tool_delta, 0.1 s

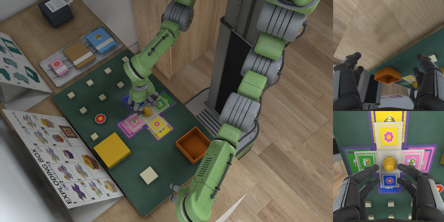R -123 1159 630, 0 100 0, -77 0 -64, 41, tips 18 -28 147, 18 29 147, -18 28 146, -18 -28 147. L 54 1132 274, 4 91 41, -100 0 9, 124, tips 18 70 147, 18 -70 147, -18 -70 147, -18 70 147. Base. Camera 2085, -3 89 46, 100 3 0

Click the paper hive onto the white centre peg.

R501485481500500500501t500500500i500500500m500500500r500500500 L500500500500500500499t500499500i500500500m500500500r500500500 B500500500
